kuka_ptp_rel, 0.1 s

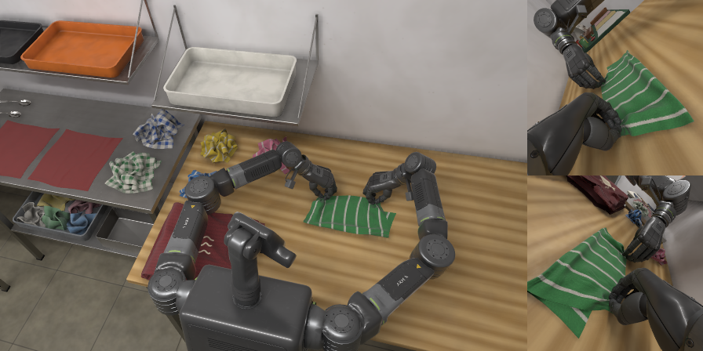R joints 98 41 -78 55 120 -86 -79, 622 -262 14, 0 4 -100, -4 100 4, 0, tips 16 46 120, 21 57 124, 4 58 123, -12 57 122, -28 58 110. L joints 100 9 -84 61 108 -61 -40, 606 -80 14, 0 -4 -100, -7 100 -4, 0, tips 16 -44 120, 21 -57 124, 4 -58 123, -12 -57 122, -27 -59 110. Torso joints 133. Base. Camera -302 -254 1293, 58 24 -78, 27 -96 -10

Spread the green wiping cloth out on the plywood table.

R: PTP_REL {A1 -0.02, A2 -0.05, A3 0.12, A4 0.07, A5 -0.10, A6 0.00, A7 0.13}
R: SET_thumb({thumb_x 0.2, thumb_y 1.0, thumb_z -0.3})
L: PTP_REL {A1 0.03, A2 -0.02, A3 -0.01, A4 0.07, A5 -0.03, A6 0.03, A7 0.10}
L: SET_thumb({thumb_x 0.0, thumb_y -1.4, thumb_z 0.3})
L: SET_little({little_x 0.0, little_y 1.0, little_z 0.0})
